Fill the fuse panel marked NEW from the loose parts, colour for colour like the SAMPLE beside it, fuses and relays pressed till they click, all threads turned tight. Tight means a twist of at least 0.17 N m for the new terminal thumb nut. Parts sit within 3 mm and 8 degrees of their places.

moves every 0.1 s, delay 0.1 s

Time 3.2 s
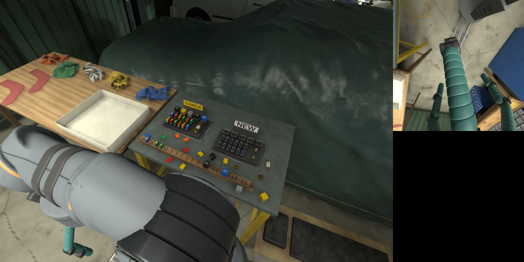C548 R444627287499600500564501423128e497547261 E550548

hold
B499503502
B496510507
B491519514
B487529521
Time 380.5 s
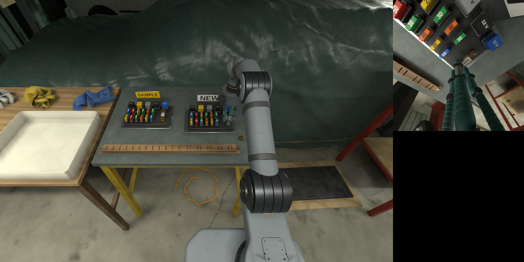C549 R543672421500600500501500600024e543581365 E500549

hold
hold
R500495500
R500487500500499500483
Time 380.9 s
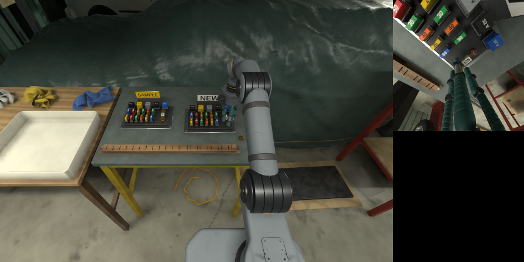C549 R543672421500600499501501600031e543582365 E500549

R500487500500485500500
R500494500500466501500
R500499500500469501500
R500500500500486500500
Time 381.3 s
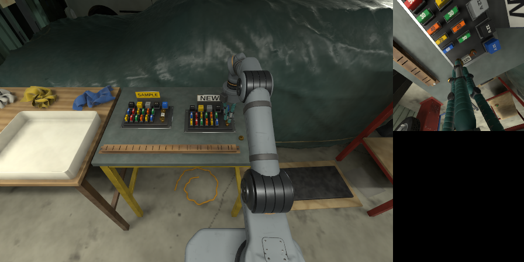C549 R543667421500600500476500597014e543580364 E500549

hold
hold
R500501500500500500500
hold
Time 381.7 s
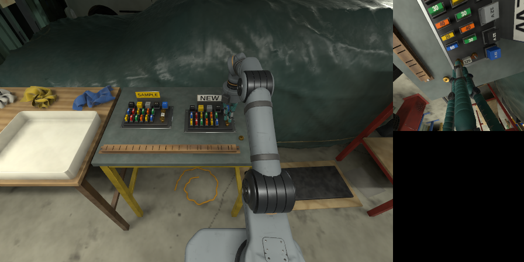C549 R543667421500600500464500593014e544580364 E500549

R500502500
R500505500
R500507500
R500507500500501500500
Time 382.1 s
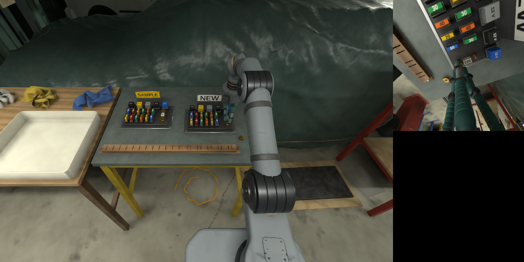C549 R543668421500600500464500593014e544580364 E500549

R500505500500518500500
R500503500500542500500
R500503499499556499500
R501503499499561499500
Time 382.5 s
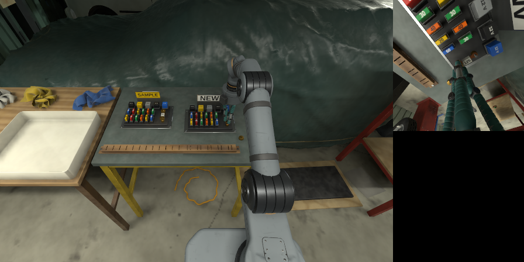C549 R543670421500600500492500600014e543581365 E500549

R501503499499561499500
R501503499500561499500
R502503500500561499500
R502503499499562499500
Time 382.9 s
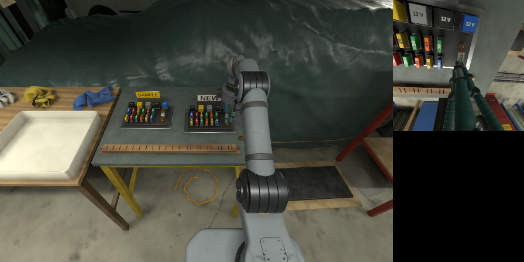C549 R542670421500600500572500569014e541581365 E500549

R502503499499561499500
R502503499500561499500
R502503499500561499500
R501503499499561500500
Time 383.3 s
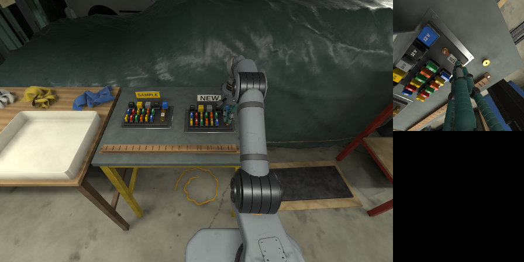C549 R543670421500600500599500486014e539581364 E500549

R501503499499561500500
R501504499499562499500e493509499
R501503498499561499500
R501504498499561499500
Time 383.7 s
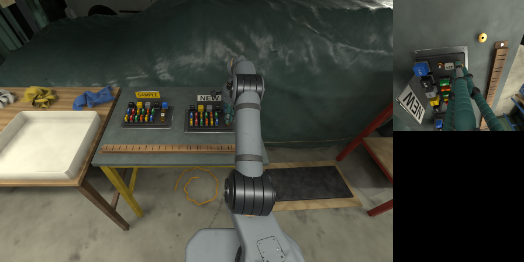C549 R543670422500600500551500414014e537584364 E500549

R501504499499561499500
R502504499499561499500
R502504499499561499500
R501504498499562499500
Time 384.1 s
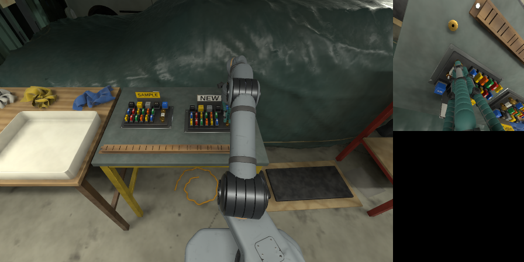C549 R543670422499600500465500406014e536587364 E500549

R501504498499561499500
R501504498499561499500
R500504498499543499500e496512500
R500504499499519500500
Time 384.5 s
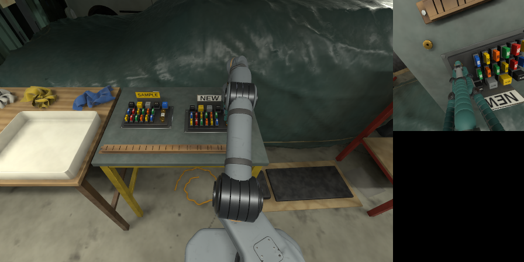C549 R543670422500600501405500469014e534590363 E500549

hold
R501504499499501500500
hold
hold
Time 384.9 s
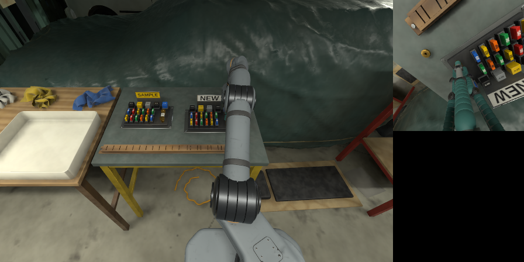C549 R543670422500600500401500485014e533592363 E500549

R500500499
R500495499499499500500
R500494500499482500500
R500496500500458501500
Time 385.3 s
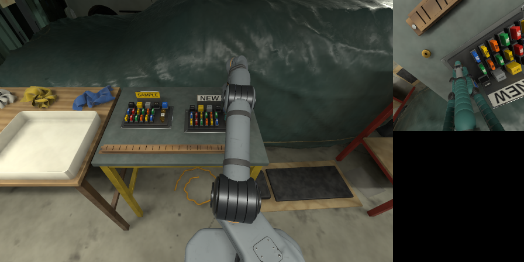C549 R543669421500600500401500485014e534591363 E500549

R501499499500444501500
R501500500500441501500
R500500500500441501500
R500500500500440501500
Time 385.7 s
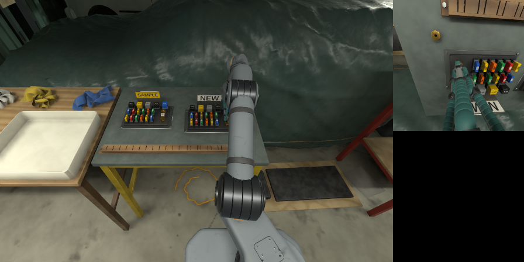C549 R543668421500600500437500422014e535587364 E500549

R500500500500439501500
R500500500500440501500
R500500500500441501500
R500500500500440501500
